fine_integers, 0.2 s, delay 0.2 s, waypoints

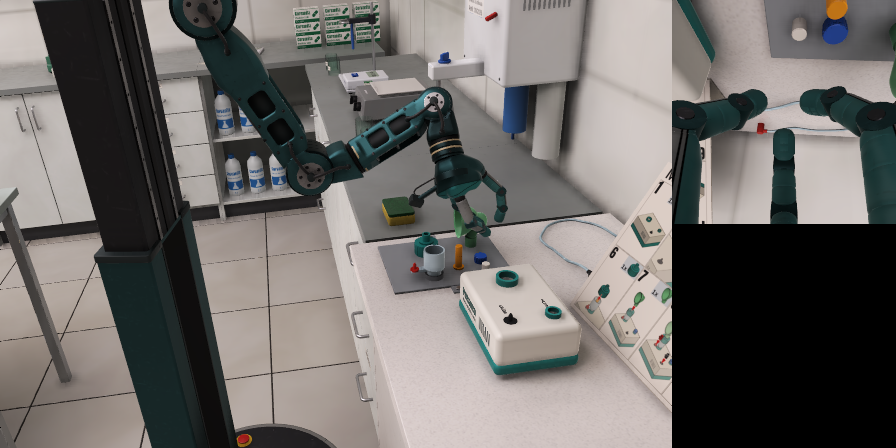R 557 36 123, 49 4 -87, 25 95 19, 30, tips 0 -24 152, 20 11 153, -20 11 153. Base. Camera 418 -1030 682, -13 88 -46, 99 11 -7
55707,3584,12321,4017,26012,1641,2958,0,-2352,15236,1979,1143,15265,-1983,1145,15265,0,0,0

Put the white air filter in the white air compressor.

56629,3734,9958,1830,30707,177,3018,0,-2378,15297,2002,1156,15285,-2003,1157,15285,39,0,-6
